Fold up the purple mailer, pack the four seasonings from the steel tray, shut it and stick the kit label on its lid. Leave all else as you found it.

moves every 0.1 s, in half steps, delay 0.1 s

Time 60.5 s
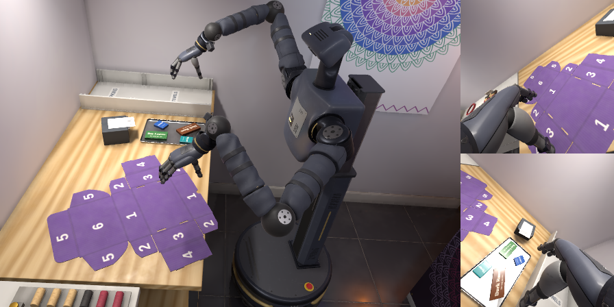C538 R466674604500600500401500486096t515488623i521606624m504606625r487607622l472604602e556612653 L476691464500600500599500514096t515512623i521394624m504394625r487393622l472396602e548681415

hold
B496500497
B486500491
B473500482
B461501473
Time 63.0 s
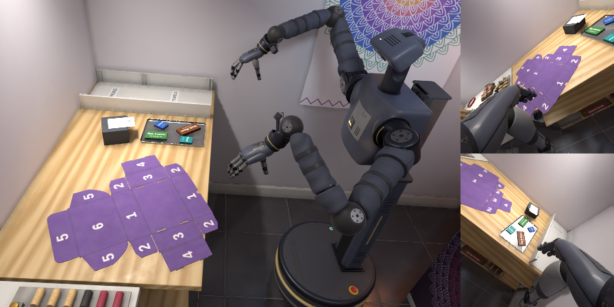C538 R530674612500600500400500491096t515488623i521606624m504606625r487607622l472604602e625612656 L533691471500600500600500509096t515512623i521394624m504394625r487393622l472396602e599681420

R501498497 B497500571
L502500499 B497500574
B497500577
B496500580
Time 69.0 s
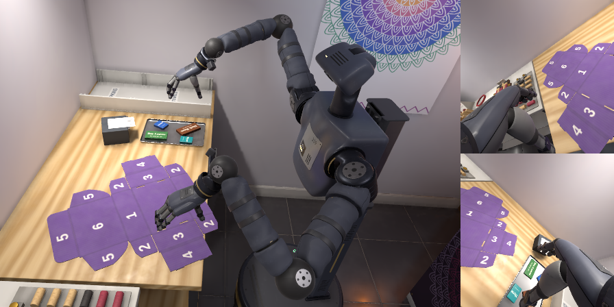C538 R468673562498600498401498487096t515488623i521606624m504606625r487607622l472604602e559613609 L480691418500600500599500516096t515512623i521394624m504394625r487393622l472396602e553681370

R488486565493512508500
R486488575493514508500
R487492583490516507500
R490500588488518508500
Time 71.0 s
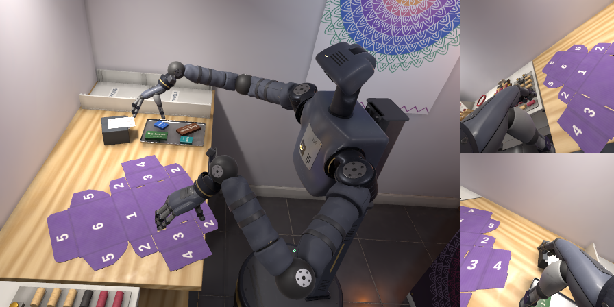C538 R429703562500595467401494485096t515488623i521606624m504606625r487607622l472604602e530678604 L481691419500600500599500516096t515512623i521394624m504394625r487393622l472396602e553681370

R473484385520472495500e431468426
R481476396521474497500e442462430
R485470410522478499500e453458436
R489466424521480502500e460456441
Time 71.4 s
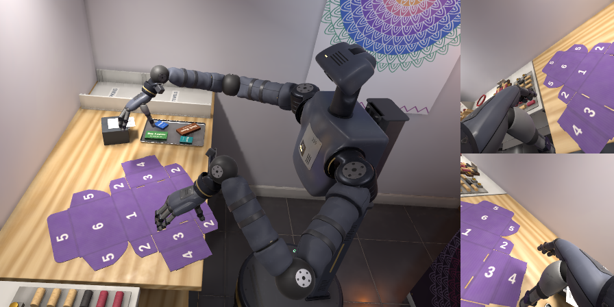C538 R424700538508598483407502464096t515488623i521606624m504606625r487607622l472604602e515671588 L480691418500600500599500516096t515512623i521394624m504394625r487393622l472396602e553681370

R493466437521482502500e469460446
R495470450519486502500e477462455
R495474460515490504500e484468465
R498478472512492501500e490474474
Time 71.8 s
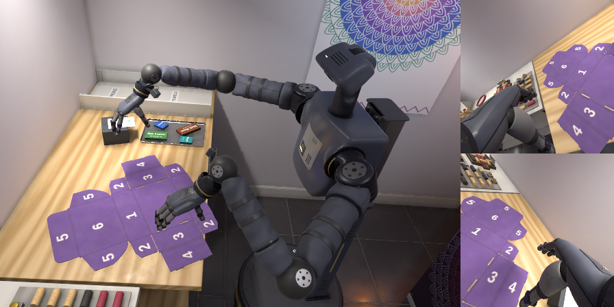C538 R422693525508600499412507454096t515488623i521606624m504606625r487607622l472604602e507662576 L481691418500600500599500516096t515512623i521394624m504394625r487393622l472396602e553681370

R501486484507494501500
R502496495504498500500
R500500500
hold
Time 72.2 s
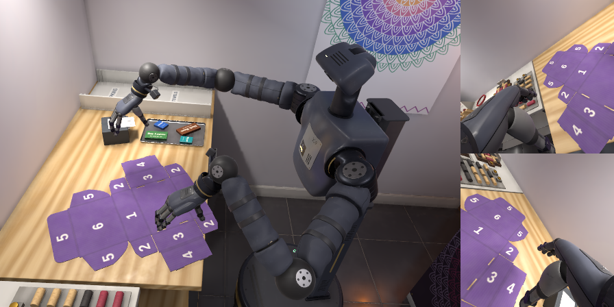C538 R422690522507600505413509451096t515488623i521606624m504606625r487607622l472604602e506658572 L481691419500600500599500516096t515512623i521394624m504394625r487393622l472396602e553681370

hold
hold
R502514499 L491512515501486497500
R502528499 L483524530502474495500
R499534503 L477528537501470493500
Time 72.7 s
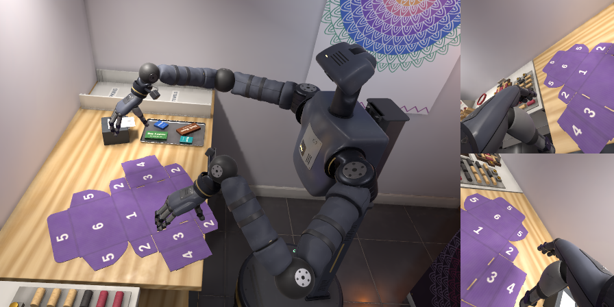C538 R422691522507600505413509451096t515488623i521606624m504606625r487607622l472604602e506659572 L480692419501600501598499520096t515512623i521394624m504394625r487393622l472396602e552682372

R497532503 L477528537503470492500
R500530500 L480528533503470492500e464498536
R503524497 L483526530501470493500e466486531
R504514498 L490516518501482497500e480490518
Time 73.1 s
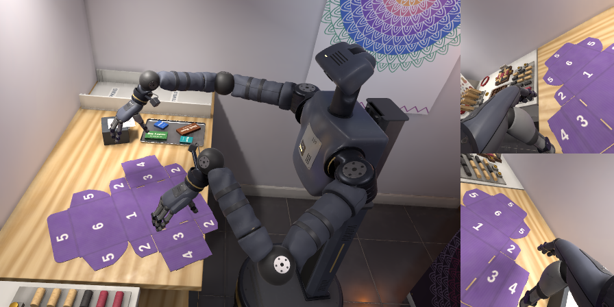C538 R422699523508600504413509451096t515488623i521606624m504606625r487607622l472604602e506663573 L475698427507600503591493541096t515512623i521394624m504394625r487393622l472396602e543683381

L496504506
L500500500500500500500
hold
hold
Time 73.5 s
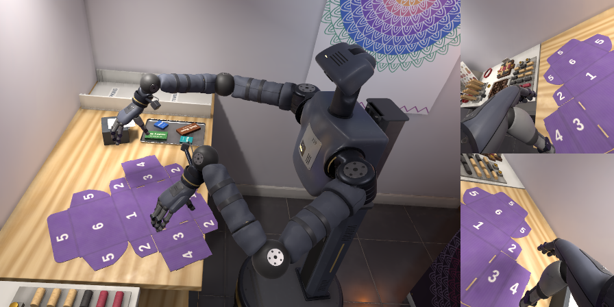C538 R422701522507600504413509451096t515488623i521606624m504606625r487607622l472604602e506664573 L474700430508600504587491549096t515512623i521394624m504394625r487393622l472396602e540682383

hold
R500504500 L500504500
R500516500e500514500 L500516500e500516500
R500532500e500532500 L502532499e500534500
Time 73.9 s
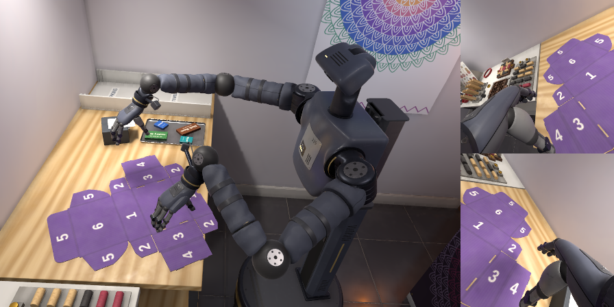C538 R422701522507600504413509451096t515488623i521606624m504606625r487607622l472604602e506664573 L474701430508600504587491549096t515512623i521394624m504394625r487393622l472396602e540682383

R500546500e500544500 L500546500e500544500
R498552501e500548500 L498552501e502546499
R500550500e500546500 L500550500e502546499
R500542500e500542500 L502544499e502544499
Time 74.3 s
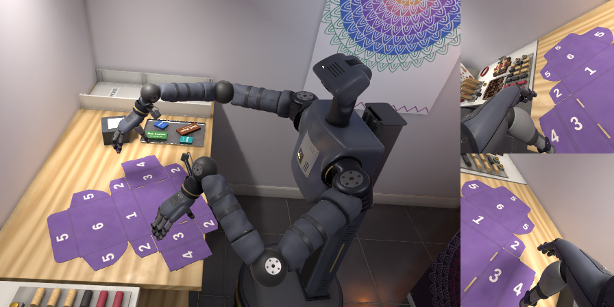C538 R422712523508600504413509451096t515488623i521606624m504606625r487607622l472604602e506673573 L474712430508600504587491549096t515512623i521394624m504394625r487393622l472396602e541691383

R502532499e499538498 L502532499e498538501
R502518499e499526498 L500518500e496526502
hold
R500498500
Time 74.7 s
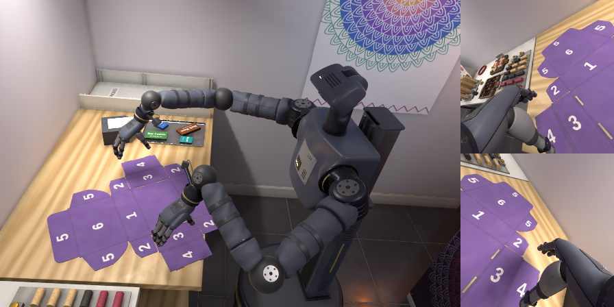C538 R422718522508600504413509451096t515488623i521606624m504606625r487607622l472604602e506681573 L474718430508600504587491549096t515512623i521394624m504394625r487393622l472396602e540699383

hold
hold
R500506500 L500504500
R500526500 L500524500
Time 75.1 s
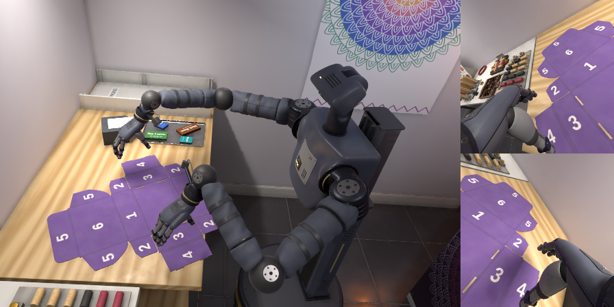C538 R422718522508600504413509451096t515488623i521606624m504606625r487607622l472604602e506681573 L474718430508600504587491549096t515512623i521394624m504394625r487393622l472396602e540699383

R501546502499500498500 L500546500
R500552500 L499552498
R500546500 L499546498
R500528500 L500528500
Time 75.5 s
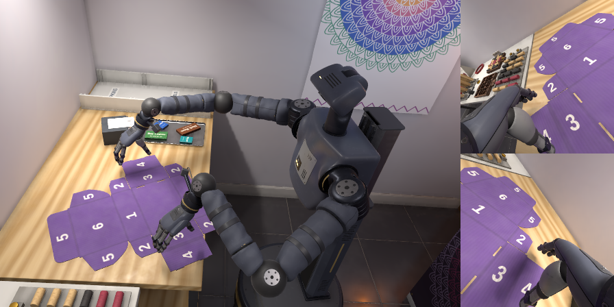C538 R422727522508600504413509451096t515488623i521606624m504606625r487607622l472604602e507685573 L474727430508600504587491549096t515512623i521394624m504394625r487393622l472396602e542703383

hold
hold
hold
R502520499 L500520500
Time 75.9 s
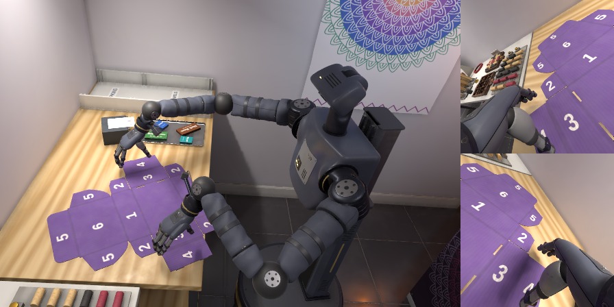C538 R422729522508600504413509451096t515488623i521606624m504606625r487607622l472604602e507686573 L474729430508600504587491549096t515512623i521394624m504394625r487393622l472396602e543705383

R500540500 L500538500
R501544502 L501542502
R501534502 L501534502
R501528502 L501528502
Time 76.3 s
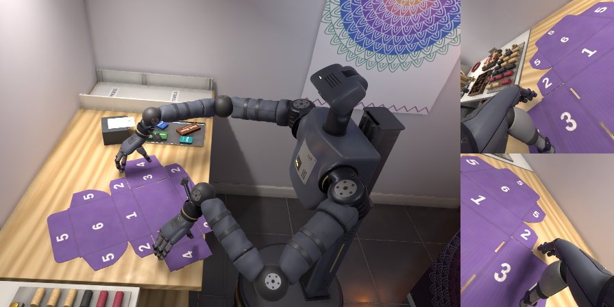C538 R422738523508600504413509451096t515488623i521606624m504606625r487607622l472604602e508690573 L474737430508600504587491549096t515512623i521394624m504394625r487393622l472396602e545708383

R503520501 L502522499
R519512502500504500500 L504514498500504500500
R538504507500510500500e521502545 L507504497500508500500
R558504511500514500500e527498560 L513502494500514500500e515494480
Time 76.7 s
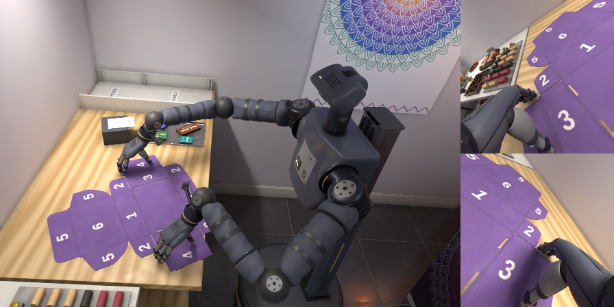C538 R425740523508600504412509453096t515488623i521606624m504608625r487607622l472604602e509692575 L474740430507600504588492547096t515512623i521394624m504394625r487393622l472396602e546710382

R572502513500516500500 L516502491500516500500
R580502512501518497500m500497501 L515502489502518499500
R580502512501520497500 L512502488502520499500
R579502510501520497500 L510502484499520498500m499502501
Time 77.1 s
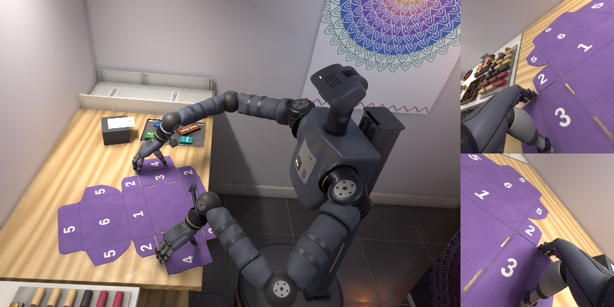C538 R440740525508600503407508465096t515488623i521606624m504608625r487607622l472604602e516692588 L477740428507600503593492535096t515512623i521394624m504392625r487393622l472396602e550709378

R578502508499520498500 L509502485499520498500m499503501
R578502506499520498500m500497500 L508502488502520499500
R579502505501520497500e525494530 L508502490502520499500
R579502504501518497500 L508502490501520497500
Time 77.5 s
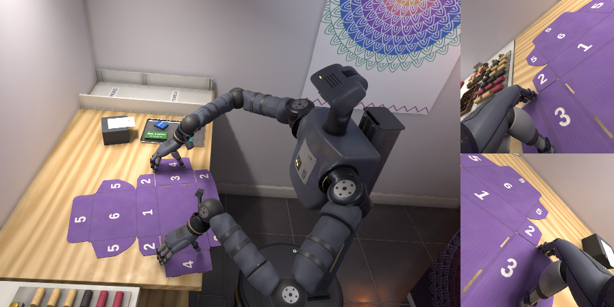C538 R460740527508600501402508482096t515488623i521606624m504606625r487607622l472604602e524692600 L479740425508600502598492518096t515512623i521394624m504392625r487393622l472396602e556707372

R578500502501518497500 L509502491499518498500m500503501
R571500501500518496500m501498501 L508502494500516500500
R561500498501516497500 L506502495502516499500m500504501
R550502499499512498500 L505502496501512497500
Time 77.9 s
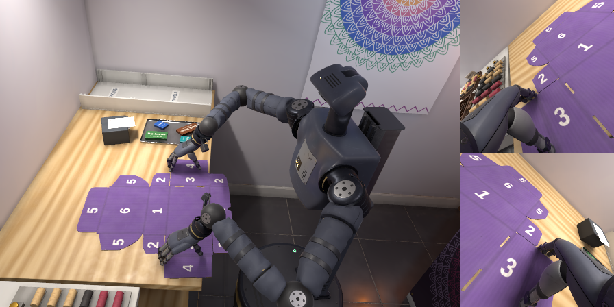C538 R475740527508600500400508495096t515488623i521606624m505606625r487607622l472604602e528692603 L481740423508600501600492505096t515512623i521394624m503393626r487393622l472396602e559706369

R539502500499510498500 L503502497499510498500m501503500
R522502501 L502502499
Rm499499500 Lm501503500
hold
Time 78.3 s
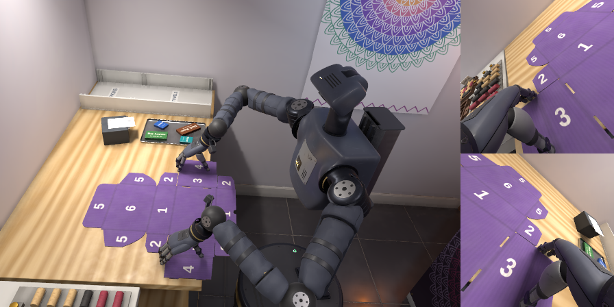C538 R481740527508600499400508499096t515488623i521606624m505606625r487607622l472604602e529693604 L481740423508600500600492501096t515512623i521394624m504394625r487393622l472396602e560706369

hold
R491494504491506491500 L504474522
R483488510483510482500 L507450545501500502500
R482484513477512480500 L508460571m500499500
R485482511476512480500m500501500 L513486591500500504500m500498500e454506539
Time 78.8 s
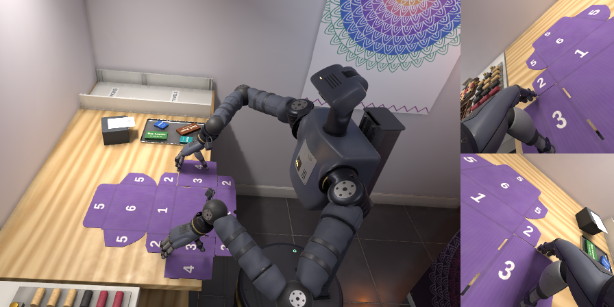C538 R479738528517598491402517503096t515488623i521606624m504605625r487607622l472604602e531691606 L482734429507600500600493501096t515512623i521394624m504396625r487393622l472396602e554705372

R488482508476512482500 L515498599500500504500m500498500
R491482509475512483500 L515500599500500504500
R491484509474510481500e516488517 L513502600500500504500m500499500
R492484510474510481500 L513502600500500504500
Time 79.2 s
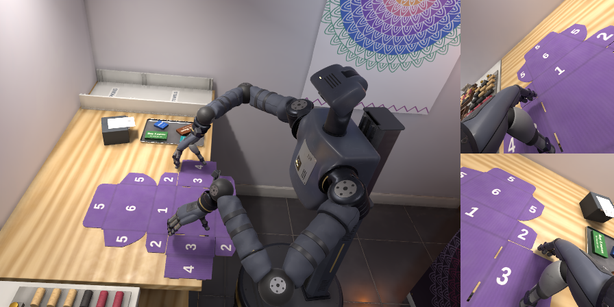C538 R477735529527592473405530507096t515488623i521606624m504606625r487607622l472604602e533691608 L485733448505600500600495501096t515512623i521394624m504394625r487393622l472396602e546708381

R492486510474510481500 L513502600500500504500
R493486510472510482500 L515502599500500504500
R492486510472510482500 L515508594500500504500e463508574
R491488509474510481500 L512516585502500504500e473508565
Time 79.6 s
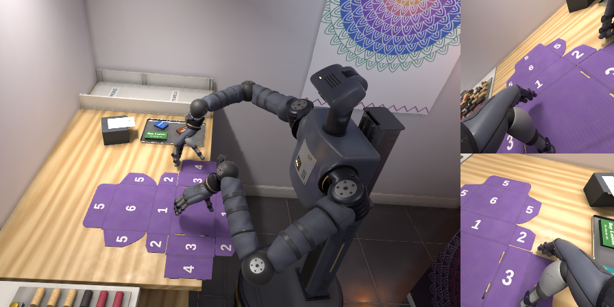C538 R476731531538578450412546506096t515488623i521606624m504606625r487607622l472604602e537689611 L488734473501600500600499501096t515512623i521394624m504394625r487393622l472396602e534711401

R489490509474510481500 L509530558502500504500
R489490509474510481500 L505538531
R489490509474508481500 L503528512501500506500
R486488508472508482500 L503514503500500515500
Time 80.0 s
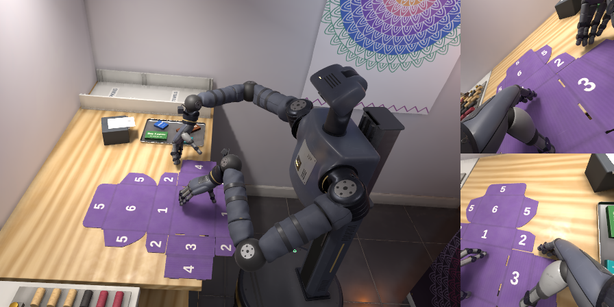C538 R473728532544560433420560501096t515488623i521606624m504606625r487607622l472604602e538691612 L489740484498600500600502501096t515512623i521394624m504394625r487393622l472396602e533715408

R486492508472510482500 L506502499499500522500
R486492508474510481500 L508500498499500527500
R486494508476508480500 L510500498500500529500
R485494507474508481500 L510498498499500531500
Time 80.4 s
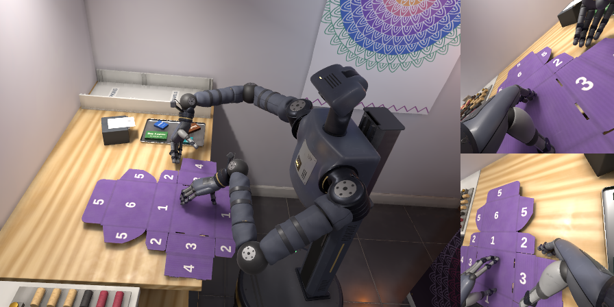C538 R471725534546539420429570493096t515488623i521606624m504606625r487607622l472604602e538693611 L490740484481598500598519501096t515513623i521394624m504394625r487393622l472396602e535716406

R485496507474510481500 L510500498499500531500
R485496507474510481500 L510500498499500531500t501499501
R484496507474508481500 L508502498500500524500e507504490
R483500506476508480500 L504504498500502515500
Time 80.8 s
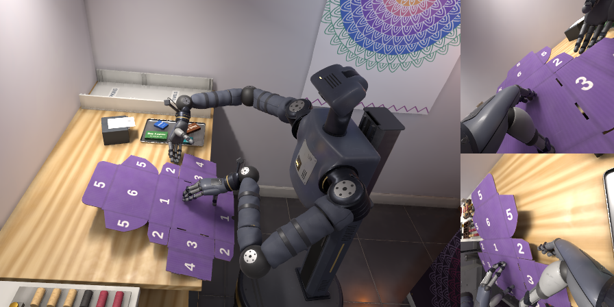C538 R467723535544515411439577483096t515488623i521606624m504606625r487607622l472604602e537697610 L492738484460592500592540501096t515512623i521394624m504393625r487393622l472396602e537718404

R484500503476510480500 L499504498500500509500
R485502505474510481500
R485502505474510481500
R486504502476510480500 Lt501498501
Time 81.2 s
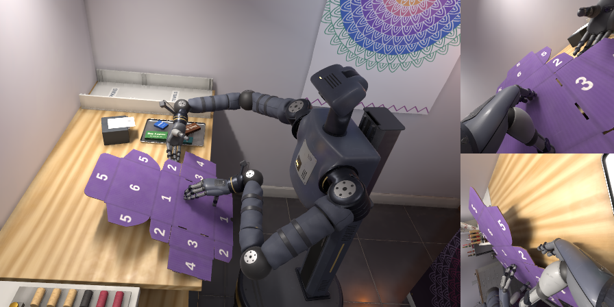C538 R464722536538491408449581471096t515488623i521606624m504606625r487607622l472604602e537702607 L492738484455589500589545501096t515513623i521394624m504393625r487393622l472396602e537718404

R488504492479508483500 L499506498
R492504482486504489500e493510490
R495502485493502494500
hold
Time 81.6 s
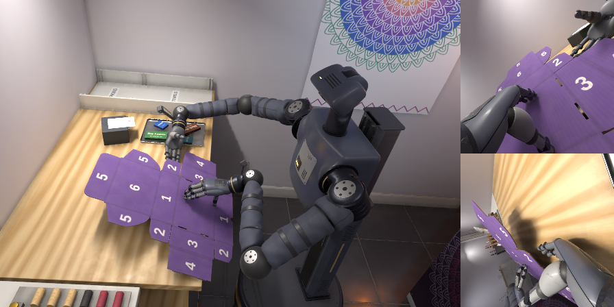C538 R461722535532476408455582463096t515488623i521606624m504606625r487607622l472604602e536704605 L492738484455589500589545501096t515512623i521394624m504393625r487393622l472396602e537718404

Lt502499501
hold
R498500496
R501498478
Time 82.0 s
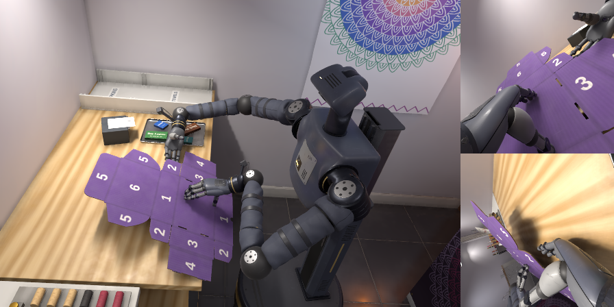C538 R461722534531475408456581462096t515488623i521606624m504606625r487607622l472604602e536704605 L492738484455589500589545501096t515512623i521394624m504393625r487393622l472396602e537718404

R501496460
R507490462
R509480472 L497506499500500500500
R509478487502500499500 L496506500500500496500t502498501
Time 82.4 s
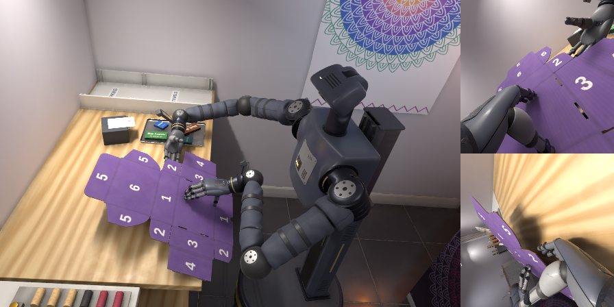C538 R462720526532475409456581462096t515488623i521606624m504606625r487607622l472604602e535705605 L492738484455590500590545501096t515513623i521394624m504393625r487393622l472396602e537718404

R506480495504500498500 L493508499499500489500
R498492496509500496500 L490512498498500481500
R492504493512500492500 L488514497498500472500
R487508486514500492500 L486516498500500467500
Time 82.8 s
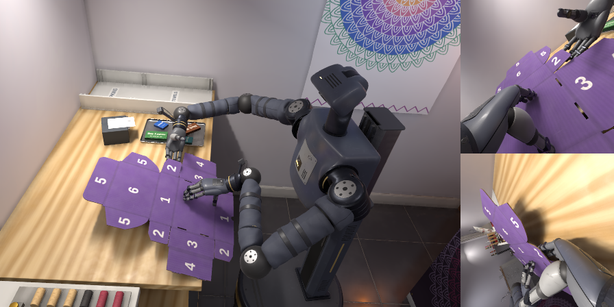C538 R463717525531479407458584466096t515488623i521607624m504606625r487607622l472604602e535702605 L491739484466594500594534500096t515512623i521394624m504393625r487393622l472396602e536717405

R486504478516500491500i500498501 L486518498500500467500
R485500467517498490500i500497501 L490518498501500469500m499500500e493492508
R485498458517498490500 L493518499500500471500e493492508
R485498452515496489500i500497501 L493518499499500478500
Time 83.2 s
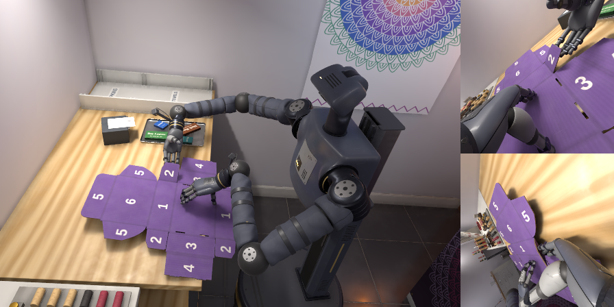C538 R460718519530488406465591477096t515488623i521607624m504606625r487607622l472604602e529700601 L490740484489599500599511501096t515512623i521394624m504393625r487393622l472396602e534715407

R487496447511496486500i500497501 L497516497500500485500
R489496443510498484500 L499514498
R491500442510500484500 Lm500500501
R492510444510500484500i501498501e468490464
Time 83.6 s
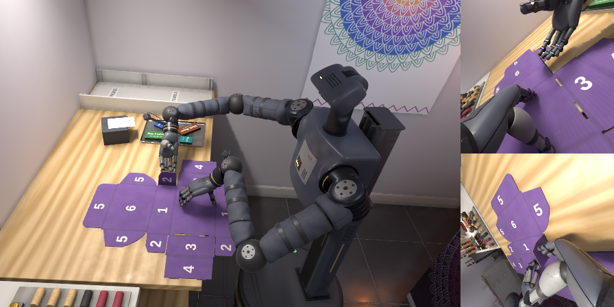C538 R458718509531493405474595484096t515488623i521605624m504606625r487607622l472604602e522699595 L489741484497600500600503500096t515512623i521394624m503394625r487393622l472396602e533715408

R492520449510500484500
R491526456509500485500 L499514498500498496500
R491528467507500486500 Lm501500501
R494518483i500501500
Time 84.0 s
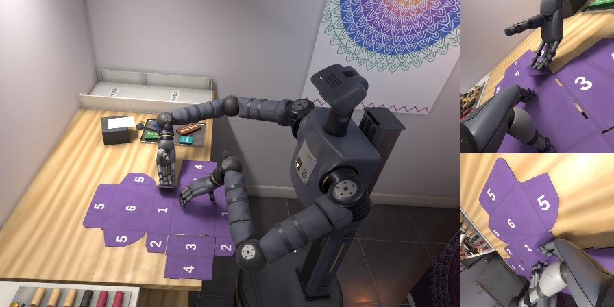C538 R456722497531496405486599492096t515488623i522604625m504606625r487607622l472604602e515698585 L489741484497600500600503501096t515512623i521394624m504393625r487393622l472396602e533715408

R499502503498500501500i499502499m500501500
R502480534494500511500
R505466564489500518500
R507476587486500522500
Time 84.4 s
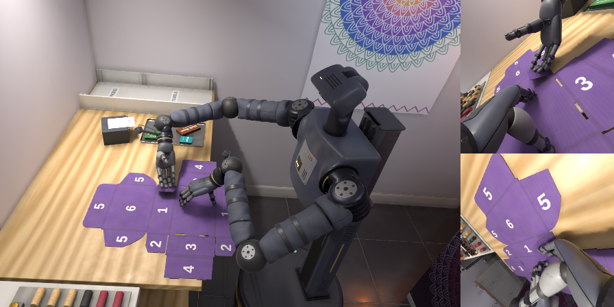C538 R457721499531496405485598491096t515488623i521602625m504606626r487607622l472604602e516698587 L489741484497600501600503501096t515512623i521394624m504394625r487393622l472396602e533715408

R509496597486500522500
R505506583490500516500e541500545 Lm500501501
R502508561494500507500
R499506531
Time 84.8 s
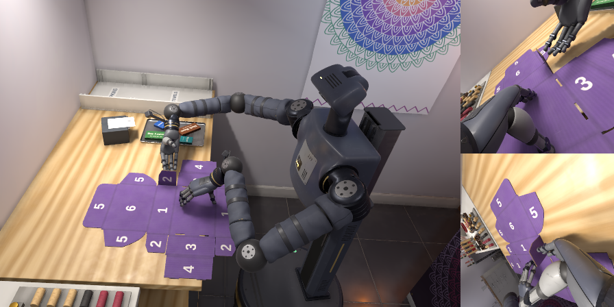C538 R459718518531492405470594482096t515488623i521602625m504606625r487607622l472604602e526698599 L490741484497600500600503501096t515512623i521394624m504393625r487393622l472396602e533715408

hold
hold
R497502499 Lt503498501
hold
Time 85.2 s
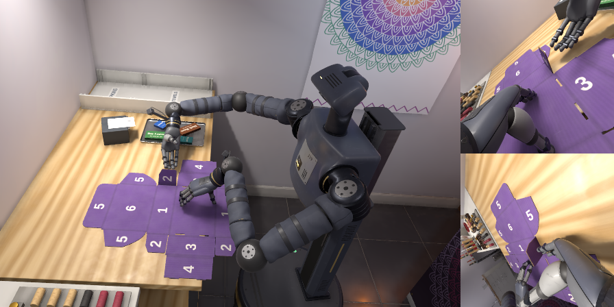C538 R459719522531491405469593481096t515488623i521602625m504606625r487607622l472604602e527698601 L489741484497600500600503501096t515512623i521394624m504394625r487393622l472396602e533715408

hold
R496502500
R495504498
hold
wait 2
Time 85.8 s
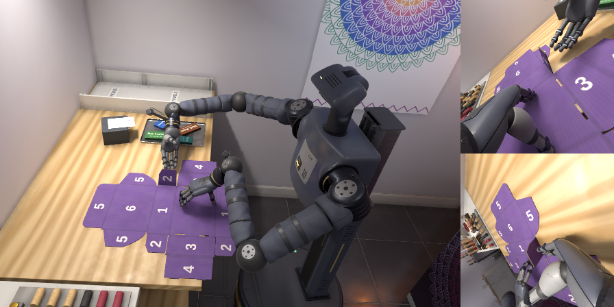C538 R458719522531491405469593481096t515488623i521602625m504606625r487607622l472604602e527698600 L489741484497600500600503501096t515512623i521394624m504394625r487393622l472396602e533715408

R488502499489500496500 L503508497500500509500
R480504494478500490500 L505500498499500522500
R478504490473500488500 L508498498498500529500
R481502491475500489500 L510498498499500531500
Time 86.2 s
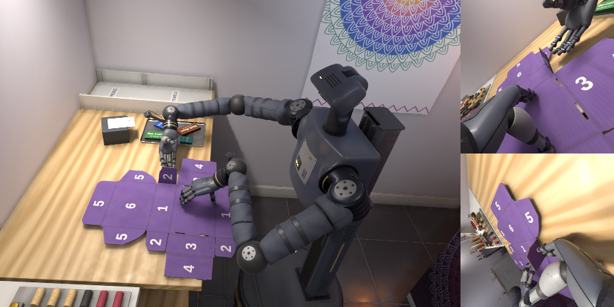C538 R455719521531477408475592469096t515488623i521602625m504606625r487607622l472604602e525702596 L490740484483599500599517501096t516513623i521394624m504394626r487393622l472396602e535716406

R489502494484502494500 L510498498500500533500
L510500498500500533500m500499499e508506490
R498500501499500498500 L509500500500500529500
R498502496 L506502499500500524500
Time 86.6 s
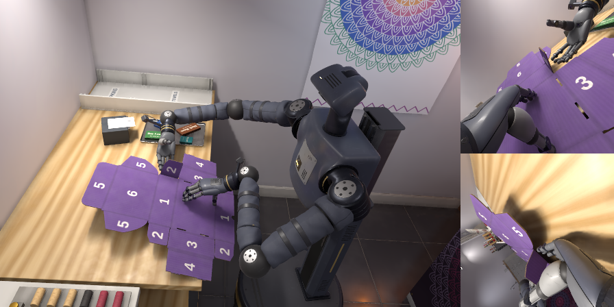C538 R454719520529470409477590462096t515488623i521602625m504606625r487607622l472604602e524705593 L491738484461592500592539500096t516512623i521394624m504393625r487393622l472396602e536717404

R498502472 L502504499500500515500t501498501
R501500449
R502496442
R503492450
